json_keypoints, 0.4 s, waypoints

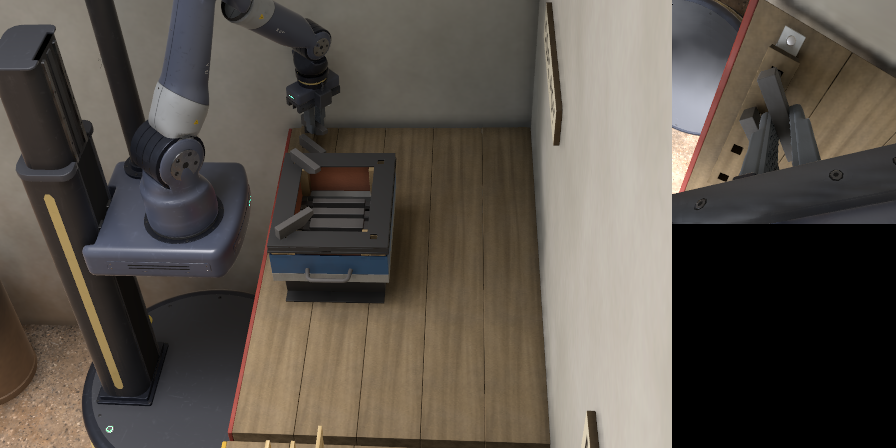R 300 275 69, -4 0 -100, 71 71 -3, 14. Base. Camera 641 -1453 1465, -13 71 -69, 99 10 -8
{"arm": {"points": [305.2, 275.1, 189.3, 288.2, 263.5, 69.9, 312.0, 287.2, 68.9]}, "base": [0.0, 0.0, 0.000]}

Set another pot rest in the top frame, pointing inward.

{"arm": {"points": [334.1, 222.2, 255.3, 321.2, 217.5, 135.7, 339.0, 226.6, 135.1]}, "base": [0.0, -0.2, 0.000]}
